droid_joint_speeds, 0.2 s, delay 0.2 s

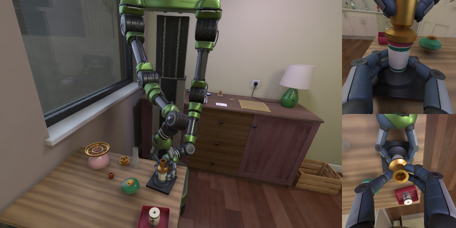R joints -37 38 43 -27 -105 -49, 551 81 887, 1 7 -100, 10 99 8, 21, tips 0 -19 143, 12 19 145, -12 19 146. L joints -6 3 41 122 -55 -50, 548 83 801, 97 -18 -13, -18 -98 -2, 33, tips 0 24 144, 12 -26 146, -12 -26 146. Torso joints 736. Base. Camera 1175 179 1420, -91 -11 -41, -14 99 6

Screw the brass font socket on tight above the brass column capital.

[0.17, 0.11, -0.21, 1.08, -0.07, 1.77, 0.95, 0.000, 0.000, 0.000, 0.000, 0.000, 0.000, 0.000, 0.000, 0.000, 0.00, 0.00, 0.00, 0.00, 0.00, 0.00, 0.86, 0.000, 0.000, 0.000, 0.000, 0.000, 0.000, 0.000, 0.000, 0.000, 0.000, 0.000, 0.000, 0.00]
